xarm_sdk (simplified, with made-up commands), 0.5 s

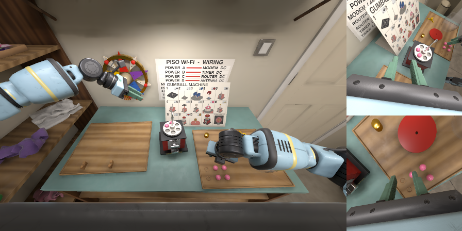R 377 -203 112, 28 -11 -95, -38 -92 0, 38. L 589 165 305, 24 -67 -70, -94 -34 0, 30. Base. Head 0 44. Camera 120 0 628, 72 0 -70, 0 -100 0
right.set_servo_cartesian([376.5, -203.0, 112.1, -179.9, -17.5, -22.4])
right.set_gripper_position(290)
left.set_servo_cartesian([589.2, 165.3, 305.2, -179.8, -45.5, -70.4])
left.set_gripper_position(232)
base.move(0.0, 0.0, 0.0)
head.move(0.0, 44.1)

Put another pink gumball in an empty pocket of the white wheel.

right.set_servo_cartesian([351.0, -212.1, 91.8, -179.4, -18.8, -24.1])
left.set_servo_cartesian([589.1, 165.3, 304.9, -179.8, -45.4, -70.3])
base.move(-0.2, 0.0, 0.0)
